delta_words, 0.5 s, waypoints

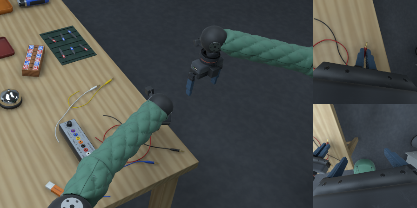R 292 1053 1171, 0 100 0, 79 0 61, 110. L 123 1179 1083, -4 89 46, 99 0 10, 7. Camera 1214, 9 70 71, 99 -12 0

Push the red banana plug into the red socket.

R right 0 tipaway 0 L left 46 up 47 near 26 tipnear 22 ccw 22 tipright 7 close 7
